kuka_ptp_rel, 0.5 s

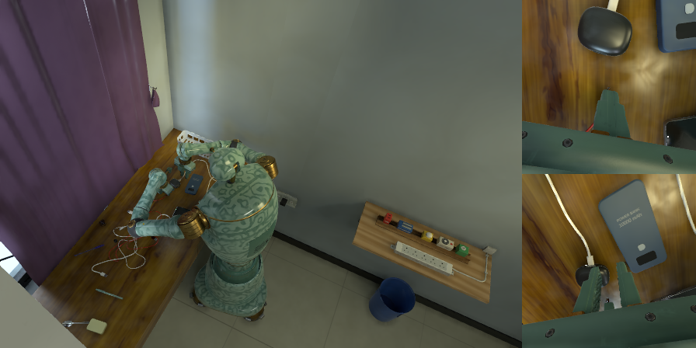R joints 73 16 -67 94 109 -125 9, 492 -31 335, -2 8 -100, -97 -24 0, 22. L joints 64 32 -65 102 97 -104 12, 489 94 285, 3 -24 -97, -99 -14 0, 0. Torso joints 247. Base. Camera -570 743 2120, 35 -50 -80, -71 -69 12

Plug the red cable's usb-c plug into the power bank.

L: PTP_REL {A1 -0.14, A2 -0.39, A3 0.14, A4 -1.16, A5 -0.36, A6 0.36, A7 -1.00}
